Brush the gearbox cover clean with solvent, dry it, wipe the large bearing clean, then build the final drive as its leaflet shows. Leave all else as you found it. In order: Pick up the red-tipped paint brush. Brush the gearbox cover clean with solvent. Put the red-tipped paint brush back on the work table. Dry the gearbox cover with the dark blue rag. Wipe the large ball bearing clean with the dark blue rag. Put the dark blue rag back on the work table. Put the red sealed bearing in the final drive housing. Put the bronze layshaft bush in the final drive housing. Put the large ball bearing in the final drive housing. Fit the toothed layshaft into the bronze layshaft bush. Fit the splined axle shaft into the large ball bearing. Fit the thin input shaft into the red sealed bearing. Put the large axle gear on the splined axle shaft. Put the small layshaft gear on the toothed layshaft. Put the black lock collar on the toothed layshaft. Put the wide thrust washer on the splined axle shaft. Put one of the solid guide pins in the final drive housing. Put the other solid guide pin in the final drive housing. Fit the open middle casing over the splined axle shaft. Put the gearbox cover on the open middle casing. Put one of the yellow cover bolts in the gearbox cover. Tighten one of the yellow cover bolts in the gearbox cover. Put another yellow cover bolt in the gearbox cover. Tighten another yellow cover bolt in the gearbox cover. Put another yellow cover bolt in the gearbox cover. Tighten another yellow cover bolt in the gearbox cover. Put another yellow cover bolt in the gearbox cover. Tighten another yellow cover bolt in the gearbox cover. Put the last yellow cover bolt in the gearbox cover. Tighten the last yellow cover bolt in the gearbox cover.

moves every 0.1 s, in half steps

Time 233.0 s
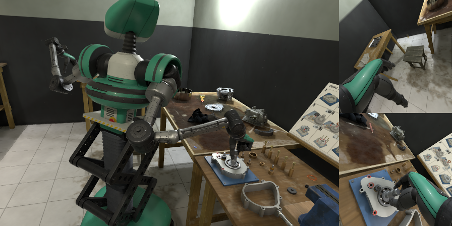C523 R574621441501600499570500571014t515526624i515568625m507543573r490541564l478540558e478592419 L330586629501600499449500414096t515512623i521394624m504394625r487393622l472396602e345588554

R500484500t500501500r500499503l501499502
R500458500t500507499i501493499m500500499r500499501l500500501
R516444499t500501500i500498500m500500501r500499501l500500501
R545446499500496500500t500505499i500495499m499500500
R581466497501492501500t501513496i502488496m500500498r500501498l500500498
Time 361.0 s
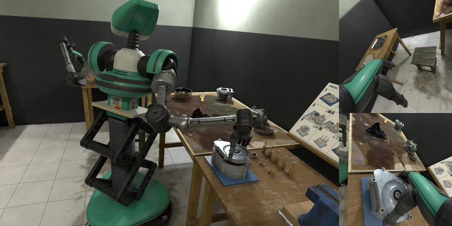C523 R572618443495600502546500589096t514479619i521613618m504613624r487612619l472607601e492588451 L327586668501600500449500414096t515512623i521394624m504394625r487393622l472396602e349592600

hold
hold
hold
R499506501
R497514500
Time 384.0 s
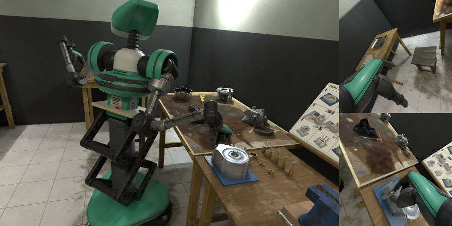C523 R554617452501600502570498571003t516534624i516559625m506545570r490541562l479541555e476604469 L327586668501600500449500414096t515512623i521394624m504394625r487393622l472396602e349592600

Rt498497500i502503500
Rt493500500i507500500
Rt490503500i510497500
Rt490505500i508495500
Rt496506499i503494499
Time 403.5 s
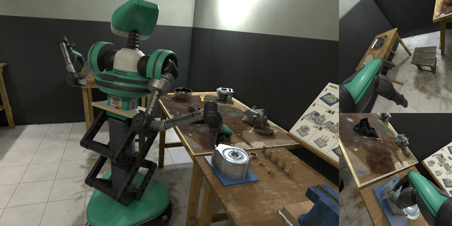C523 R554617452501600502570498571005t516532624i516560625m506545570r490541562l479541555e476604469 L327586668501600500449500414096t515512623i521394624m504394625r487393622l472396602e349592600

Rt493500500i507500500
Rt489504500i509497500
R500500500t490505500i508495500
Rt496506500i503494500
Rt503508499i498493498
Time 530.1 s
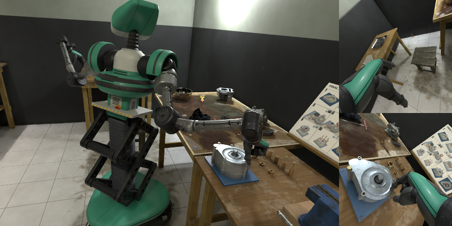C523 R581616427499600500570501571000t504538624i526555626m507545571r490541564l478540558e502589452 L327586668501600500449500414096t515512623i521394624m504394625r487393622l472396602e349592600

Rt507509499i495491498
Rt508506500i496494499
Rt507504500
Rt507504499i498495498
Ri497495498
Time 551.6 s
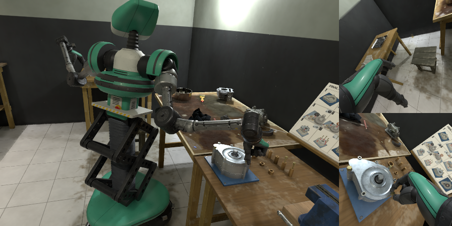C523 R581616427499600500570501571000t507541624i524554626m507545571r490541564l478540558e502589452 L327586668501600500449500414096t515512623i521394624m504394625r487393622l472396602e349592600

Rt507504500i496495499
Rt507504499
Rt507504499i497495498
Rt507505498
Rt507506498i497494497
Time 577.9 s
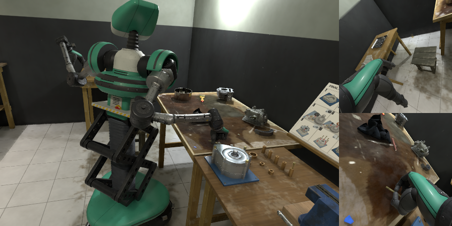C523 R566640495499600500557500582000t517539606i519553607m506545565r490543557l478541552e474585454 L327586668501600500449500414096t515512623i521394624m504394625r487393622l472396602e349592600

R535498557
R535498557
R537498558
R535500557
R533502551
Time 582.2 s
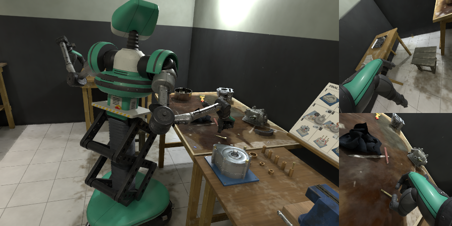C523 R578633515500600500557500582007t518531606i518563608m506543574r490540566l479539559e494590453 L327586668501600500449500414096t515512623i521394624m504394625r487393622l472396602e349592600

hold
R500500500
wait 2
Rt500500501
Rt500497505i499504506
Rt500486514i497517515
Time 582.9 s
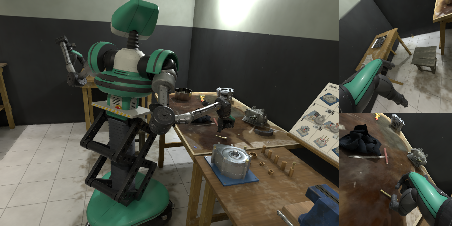C523 R578632515500600500557500582010t518529609i517566612m506543574r490540566l479539559e494590452 L327586668501600500449500414096t515512623i521394624m504394625r487393622l472396602e349592600

Rt501473517i497533516
Rt498465512i498536508
Rt499471503i500523500
Rt497484498i501509498
Rt498493498
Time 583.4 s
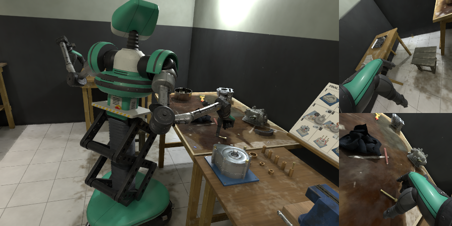C523 R578632515500600500557500582068t516490623i515602625m506543574r490540566l479539559e494590452 L327586668501600500449500414096t515512623i521394624m504394625r487393622l472396602e349592600

hold
hold
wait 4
R504498496507500507500t500507502i500499500
R509496492513502518500t500513502i500494500
R512496489517502525500t500516501i500490500
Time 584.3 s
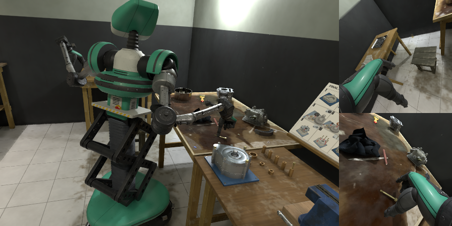C523 R579632514492599506558500582058t515497625i515596626m506543574r490540566l479539559e496591453 L327586668501600500449500414096t515512623i521394624m504394625r487393622l472396602e349592600

R515496489519502526500t500512500
R516494488520502528500t500510499i500491499
R513494488521502529500t500511500i500489500
R513496488521502529500t500513500i500488500
R515496487520502528500t500512500i500488500
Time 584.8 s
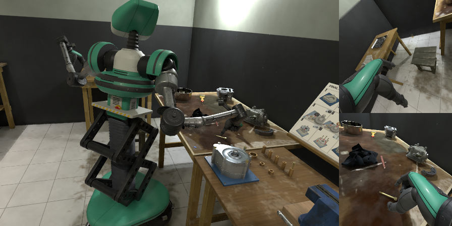C523 R582631512467591525560500580030t515516624i515579626m506543574r490540566l479539559e505592454 L327586668501600500449500414096t515512623i521394624m504394625r487393622l472396602e349592600

R516496488520502528500t500509500i500488500
R515496489520502528500t500508500i500488500
R512496489519502526500t500508500i500495500
R512500489517502525500t500501500i499497500
R507514493512500516500t501508498i501489497m500500499r500500499l500500499
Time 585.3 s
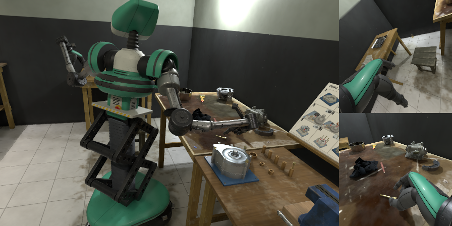C523 R585629509448575540561500579014t515526624i515567626m506543574r490540566l479539559e514593457 L327586668501600500449500414096t515512623i521394624m504394625r487393622l472396602e349592600

R503526497507500507500t500501500i500497500m500500501r500501500l500500501
R501520499503500503500t500504499i500496499m500501500r500501500l501500500
Rt501512497i502489497m500500498r500500498l500500498
Rt500499500i500501500m499500500r500499500l501500500
Rt500504499i500497499m500500499r500500499l500500499
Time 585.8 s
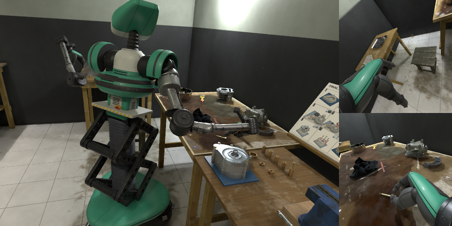C523 R585633509446573541561500579002t516533623i517558624m506543573r490540565l479539559e516595458 L327586668501600500449500414096t515512623i521394624m504394625r487393622l472396602e349592600

R500502500t499494502i498509502m500500502r500500501l500500501
R500514500m500500501
R501526499497500500500l500500501
R501528499
R501524501
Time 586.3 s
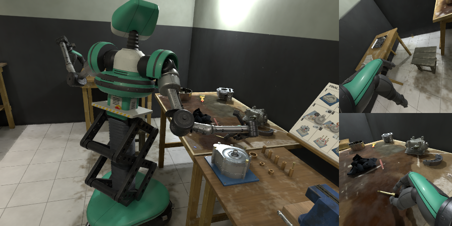C523 R585638509446574540561501579009t515529624i515564625m506544574r490540566l479539559e516595459 L327586668501600500449500414096t515512623i521394624m504394625r487393622l472396602e349592600

R500514500
R500504500
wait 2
R500502500
R500506500
R500510500500498500500
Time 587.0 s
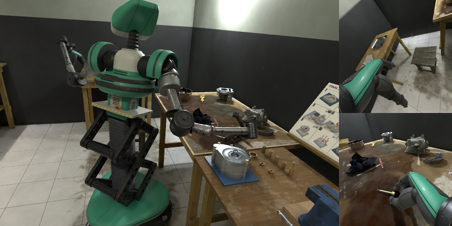C523 R585639509446574540561501579009t516529624i515564625m506544574r490540566l479539559e516596460 L327586668501600500449500414096t515512623i521394624m504394625r487393622l472396602e349592600

R500498500500500500500
hold
hold
R500500500
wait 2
Rt500503500i500498500
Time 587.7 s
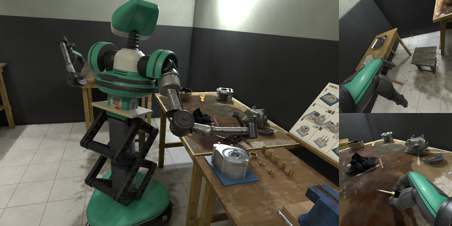C523 R585639509446574540561501579009t515529624i515564625m506544574r490540566l479539559e516596460 L327586668501600500449500414096t515512623i521394624m504394625r487393622l472396602e349592600

R500500500500498500500t500505500i500496500
hold
Rt500504500i501496500
Rt500504500i501496500
Ri500496500
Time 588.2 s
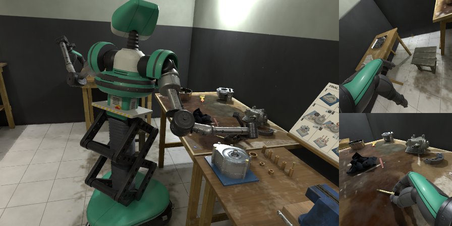C523 R585639509446574540560501580001t516535624i516558625m506544574r490540566l479539559e517596460 L327586668501600500449500414096t515512623i521394624m504394625r487393622l472396602e349592600

Rt500504500i500498500
Rt500503499i500497499
Rt500506497i501493497m500500498r500500498l500500498
Rt500510496i502489496m500500497r500500497l501500497
Rm500500497
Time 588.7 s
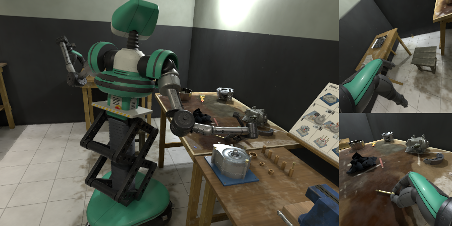C523 R585639509446574540560501580000t515537624i516556625m506544572r490540564l479539557e517596460 L327586668501600500449500414096t515512623i521394624m504394625r487393622l472396602e349592600

Rt501510497m500500497r500500497l501501497
Rm500500497r500500497
Rt501511497i501491497m500500497l500500498
Rm500500497r500500497l500500498
Rt501507498i501493498r500500498
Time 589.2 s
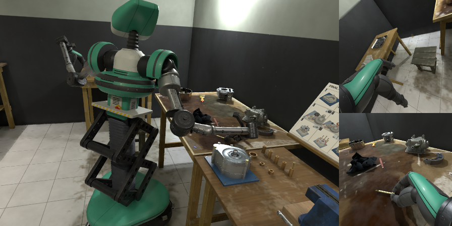C523 R585639509446574540560501580000t515538624i516556625m506544568r491540559l479540554e517596460 L327586668501600500449500414096t515512623i521394624m504394625r487393622l472396602e349592600

Rt500502499i500498499m500500501r500500501l500501500
Rt500499500i501500500l500500501
Rt500498500i500501500
Rt500498500i500502500
Rt500498500i500503500
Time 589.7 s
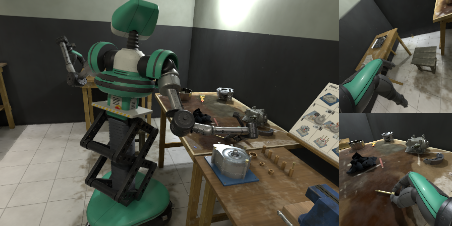C523 R585639509446574540560501580001t515535624i516558625m506544569r491540561l479540554e517596460 L327586668501600500449500414096t515512623i521394624m504394625r487393622l472396602e349592600

hold
Ri500502500
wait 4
R500500500
R500502500
R500504500500502500500
R500504500
R500504500
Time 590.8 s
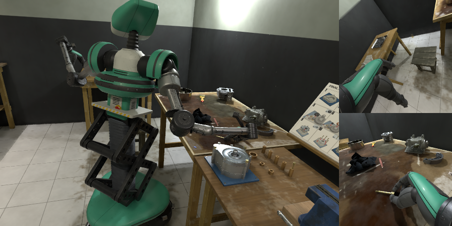C523 R585640509446574540561501579003t517534624i517560625m506544569r491540561l479540554e516596460 L327586668501600500449500414096t515512623i521394624m504394625r487393622l472396602e349592600

hold
Rt498499500
hold
Rt498501500i499499500m500499505r500500505l500499505
Rt498503500i499497500
Rm500500504
Rt498504500i500496500
Rt499499500i501496500
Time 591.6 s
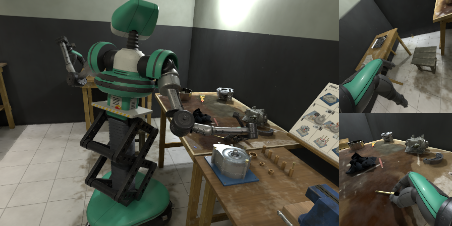C523 R585639509446574540561501579001t516535624i516558625m506543574r491540566l479539559e516596460 L327586668501600500449500414096t515512623i521394624m504394625r487393622l472396602e349592600

Rt499504499i501497499
Rt499509497i501493497m500500497r500501498l500501498
Rt500514495i502489495r500500497l501500497
Ri501490496m500500497l501501497
Rt499512496m500500497r499500497l501501498
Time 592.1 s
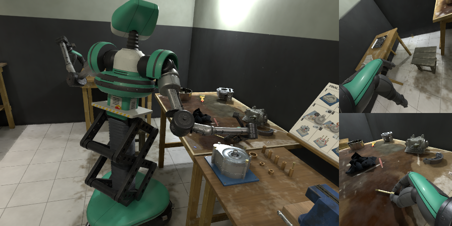C523 R585640509446574540561501579000t517537624i517556625m506544572r491540563l479539557e516596460 L327586668501600500449500414096t515512623i521394624m504394625r487393622l472396602e349592600

Rm500500497r499500497l500500498
Ri502490497m500500497r500500497l500500498
Rm500500497r500500497l500500498
hold
R499500501m500500497r500501497l500501498
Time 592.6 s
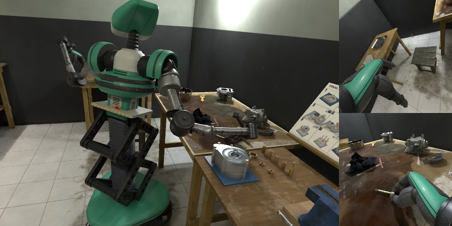C523 R585640509446574540561501579000t517537624i517556625m506544567r490540559l479540554e516596460 L327586668501600500449500414096t515512623i521394624m504394625r487393622l472396602e349592600

R499496501
R499490499i501490496m500500497l500501498
R499486499t501509498i501492497r500501499
R500482500t501506498m500501498l500501499
R500480500t500504499r499502499
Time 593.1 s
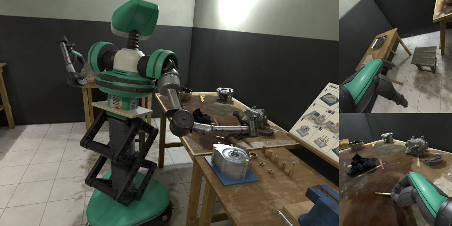C523 R585637509446574540561501579000t516542623i517552624m506544563r490542557l478542551e516596459 L327586668501600500449500414096t515512623i521394624m504394625r487393622l472396602e349592600

R500486500
Rt499500502i499501502m500499511r500498510l501497509
hold
Rt500502501i500498501
Rt501504499i501495499r500500502
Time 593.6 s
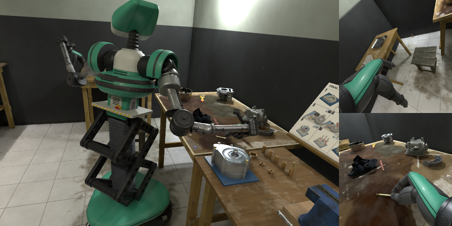C523 R585635509446574540561501579000t515541625i516554626m506544573r490540566l479539559e516595459 L327586668501600500449500414096t515512623i521394624m504394625r487393622l472396602e349592600

R500496500499500499500t501513495i502486495m500500499r500500498l500500499
R497486503497498494500t502523490i504477489m500500497r500500497l501500497
R493482504492496488500t501514495i502486495r500500497
R488488508487494480500t501504499i501496499m500500497r500500497l501501497
R485498511483490475500t501503499i501497499m500500497r500500497
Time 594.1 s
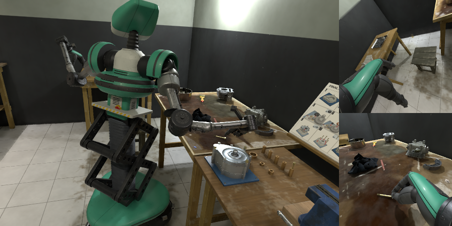C523 R584633510452581535559500581000t514542624i516552626m506544571r490540563l479539557e513594457 L327586668501600500449500414096t515512623i521394624m504394625r487393622l472396602e349592600

R484504512483490472500i501497499m500500497l500500498
R484506512483490472500t501504498r500501499l500501499
R484506512483490472500t501502499i500501500m500500501r500501501l500500501
R485504511483492475500m500500503r500501503l500500502
R488504508487494480500t500503499i501500500m500500504r500500503l500499503
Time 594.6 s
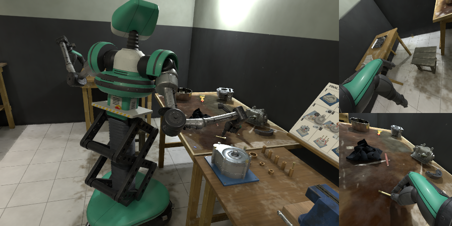C523 R581635512471594517551500586000t514539625i517551625m506544569r490541562l479540556e506593455 L327586668501600500449500414096t515512623i521394624m504394625r487393622l472396602e349592600

R493502507492494485500i501500500
Ri500501500r500500501
Ri499500500m500500501
hold
Rt501505498i500499499
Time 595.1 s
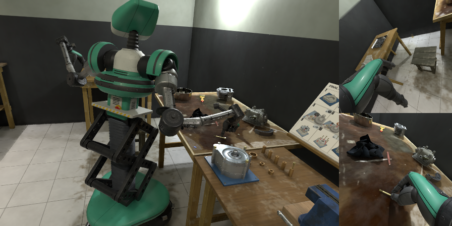C523 R580635513477596513549500587000t514540624i517552626m506544572r490541564l479539558e504593455 L327586668501600500449500414096t515512623i521394624m504394625r487393622l472396602e349592600

Rt501506498m500500499
Rt500497501i499509502
Rt500477503i498529503m500500501
Rt499466502i498548500r500500501
Rt501459499i499547496m500500502r500500502l500500501
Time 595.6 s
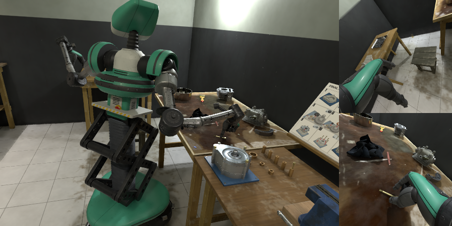C523 R580635513477596513549500587024t514521627i515576629m506544573r490541564l479539558e504593455 L327586668501600500449500414096t515512623i521394624m504394625r487393622l472396602e349592600

Rt501469497i500530495
Rt501479496i500514496l500500501
hold
Ri500501500
R499502499t500504501i500496501
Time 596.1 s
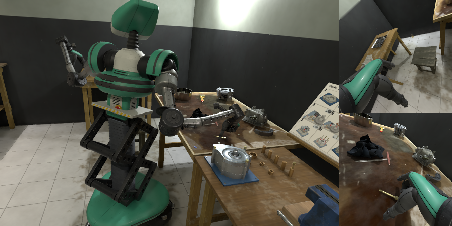C523 R580635513477596513549500587073t515487623i515607623m506544574r490541566l479539559e504593455 L327586668501600500449500414096t515512623i521394624m504394625r487393622l472396602e349592600

R499504499t500512502i500490502
R500506500t500515501i500487502
R500508500t500513497i500485495
R500508500t500510492i500488491
R500506500t500511485i500489485
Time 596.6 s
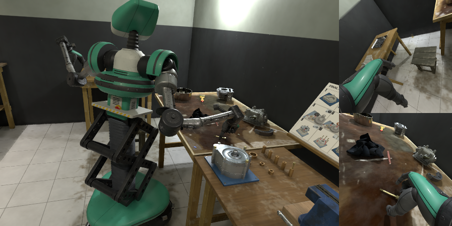C523 R580637513477596513549500587043t515506621i515585621m506544574r490541566l479539559e504594455 L327586668501600500449500414096t515512623i521394624m504394625r487393622l472396602e349592600

R500506500t501510486i501490487
R500506500t501510490i501490492
R500506500t501512495i501490497
Rt501515498i501490499
Rt501510499
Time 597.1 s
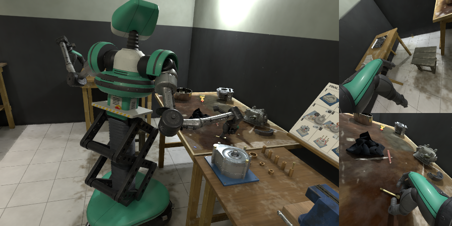C523 R580638513477596513549500587017t516525606i517569608m506544574r490541566l479539559e504594455 L327586668501600500449500414096t515512623i521394624m504394625r487393622l472396602e349592600

Rt501505500i501495500
Rt501502500i501496500
Rt500495500i500498500
Rt500502498i501492497m500500498r500500498l500500499
Rt500501500i500499500m500500501r500499500l501500500
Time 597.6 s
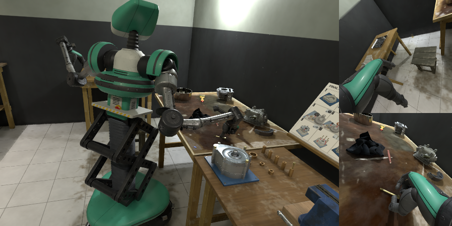C523 R580638513477596513549500587010t517528606i518562607m506544573r490541566l478539559e504594455 L327586668501600500449500414096t515512623i521394624m504394625r487393622l472396602e349592600

Rt500503499i500497499m499500500
Rt501508497i501493497m500500498r500500498l500501498
Rt500500501i500502501m500500501r500500501l500500501
Ri499504502
Rm500500502l500500501
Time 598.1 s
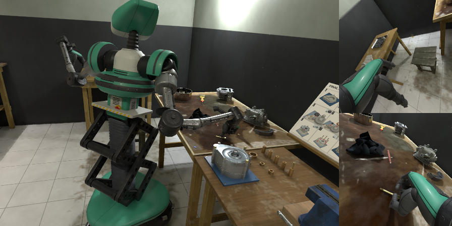C523 R580638513477596513549500587004t518533606i518561607m506543574r490540566l479539559e504594455 L327586668501600500449500414096t515512623i521394624m504394625r487393622l472396602e349592600

hold
hold
R500506500500502500500
R500516500
R499520499499502501500
R500520500
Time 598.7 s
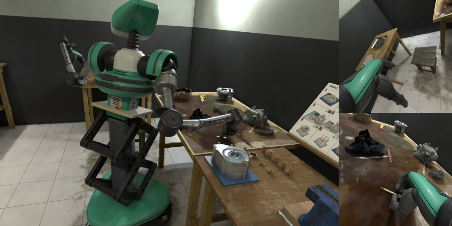C523 R580641513476596513550501587007t517531607i518562608m506543574r490540566l479540559e503595456 L327586668501600500449500414096t515512623i521394624m504394625r487393622l472396602e349592600

R501514499499502499500
hold
hold
hold
R500502500
R500508500
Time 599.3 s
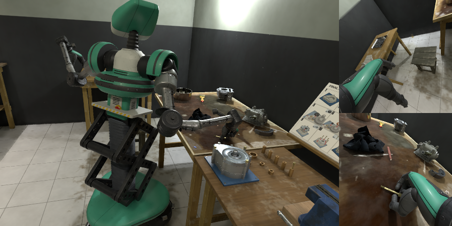C523 R580643512477597512551501586007t517531607i518562608m506543574r490540566l479540559e503595456 L327586668501600500449500414096t515512623i521394624m504394625r487393622l472396602e349592600

R500510500
R500510500
R500500500
hold
hold
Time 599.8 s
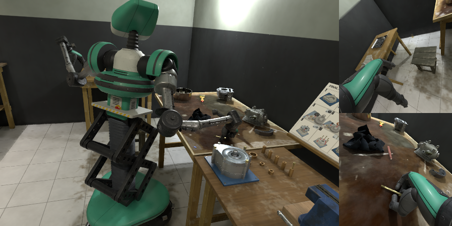C523 R580644512477597512551501586007t518531606i518563608m506543574r490540566l479540559e503595456 L327586668501600500449500414096t515512623i521394624m504394625r487393622l472396602e349592600

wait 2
R500500500
Rt500504500i501496500
Rt500505500i501495500
Ri501495500
Ri500495500
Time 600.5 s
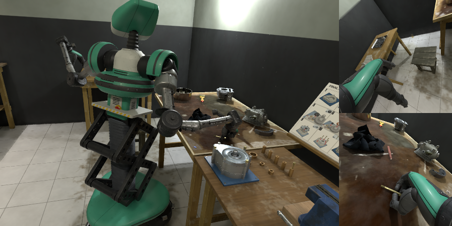C523 R580644512477597512551501586000t518535606i519558608m506543574r490540566l479540559e503595456 L327586668501600500449500414096t515512623i521394624m504394625r487393622l472396602e349592600

Rt500501500i500495500
Rt500501500i501495500
Rt500502500i501496500
Rt500503500
Rt500500499i500499499r500500499
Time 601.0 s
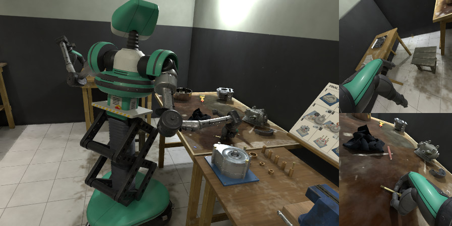C523 R580644512477597512551501586000t518537607i519553609m506543574r490540566l479540559e503595456 L327586668501600500449500414096t515512623i521394624m504394625r487393622l472396602e349592600

R500502500t500502498i500497497m500500497r500500497l500500498
hold
Rt500504498i500496498m500500497r500500497l501500497
Rm500500497r500500497
R500502500m500500497l501501498
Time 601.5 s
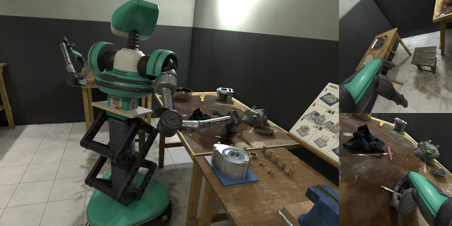C523 R580644512477597512551501586000t518537606i519552607m506544570r491540562l479540556e503595456 L327586668501600500449500414096t515512623i521394624m504394625r487393622l472396602e349592600

Rm500500497r500500497l500500498
Rm500500497l500500498
hold
Rm500500497r499501498l500501498
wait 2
R500500500m500501499r500502499
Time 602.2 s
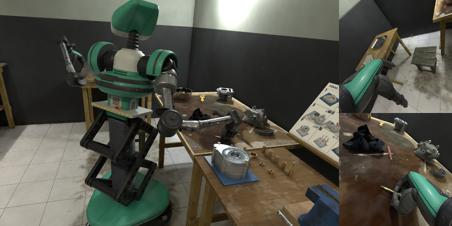C523 R580644512477597512551501586000t518537605i519552607m507544565r490541558l479541552e503595456 L327586668501600500449500414096t515512623i521394624m504394625r487393622l472396602e349592600

R500496500
R500490500
R500484500
R500482500
R500482500
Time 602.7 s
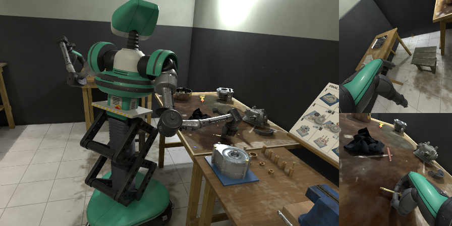C523 R580641512477597512551501586000t517537606i519551607m507545564r490542558l479541552e503595456 L327586668501600500449500414096t515512623i521394624m504394625r487393622l472396602e349592600

R500480500
R500482500
R500490500
R500496500501500501500
hold
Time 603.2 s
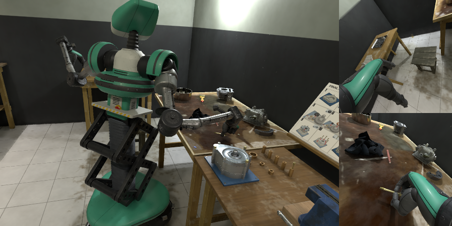C523 R580638513477596513551501586000t517537606i519551607m507545564r490542558l479541552e503594455 L327586668501600500449500414096t515512623i521394624m504394625r487393622l472396602e349592600

hold
R506474492494504497500
R511448482489508494500
R514432477486508491500
R517426477485510489500
